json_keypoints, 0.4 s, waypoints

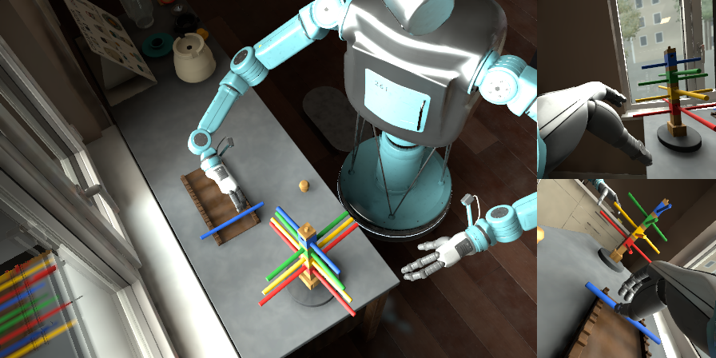R 603 -253 757, 17 39 -91, 37 83 42, 14, tips 15 32 125, 23 61 125, 7 61 125. L 527 268 895, 40 -64 -65, -87 -4 -49, 96, tips 15 12 123, 21 -106 124, 4 -106 125. Base. Camera 1021 340 2094, -35 -37 -86, -58 80 -11
{"right": {"points": [582.8, -299.7, 866.2, 596.9, -267.6, 750.2, 609.6, -239.2, 764.7], "thumb": [15.2, 32.0, 124.6], "index": [23.4, 61.5, 125.0], "middle": [6.5, 61.1, 125.0]}, "left": {"points": [478.8, 345.6, 972.9, 476.4, 266.0, 866.0, 577.2, 270.6, 923.3], "thumb": [15.2, 12.0, 123.1], "index": [21.2, -105.7, 124.2], "middle": [4.1, -106.2, 125.3]}, "base": [0.0, 0.0, 0.000]}

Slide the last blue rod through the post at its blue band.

{"right": {"points": [588.8, -286.0, 836.8, 603.0, -254.0, 720.7, 615.7, -225.5, 735.3], "thumb": [15.3, 31.7, 124.6], "middle": [6.5, 60.9, 124.9]}, "left": {"points": [478.9, 345.6, 972.9, 476.5, 266.1, 865.9, 577.2, 270.6, 923.3], "thumb": [15.1, 11.9, 123.1], "index": [21.2, -105.6, 124.3], "middle": [4.1, -106.1, 125.3]}}
